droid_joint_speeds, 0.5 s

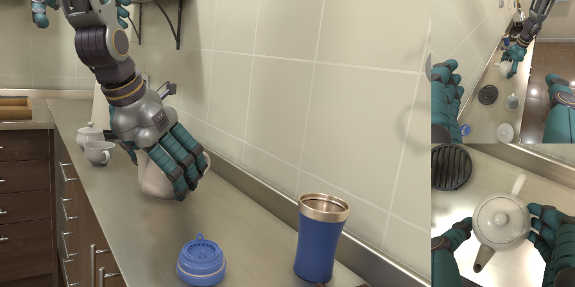R joints -14 64 -19 99 142 13 -70, 832 -51 958, 49 23 -84, 42 -91 0, 130, tips 0 -83 232, 37 67 235, 0 75 234, -37 68 235. L joints 28 28 -4 104 55 63 -58, 692 262 1317, 36 -82 -45, -93 -30 -20, 202, tips 0 120 232, 37 -117 234, 0 -117 234, -37 -117 234. Torso joints 312. Camera 519 -859 1266, 46 85 -25, 88 -46 8

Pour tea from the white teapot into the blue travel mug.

[0.00, 0.00, 0.00, 0.00, 0.00, 0.00, 0.00, 0.43, 0.000, 0.018, -0.004, 0.000, -0.015, -0.001, 0.000, -0.015, -0.001, 0.000, -0.015, -0.001, 0.00, 0.00, 0.00, 0.00, 0.00, 0.00, 0.00, 0.00, 0.000, 0.000, 0.000, 0.000, 0.000, 0.000, 0.000, 0.000, 0.000, 0.000, 0.000, 0.000, 0.000]
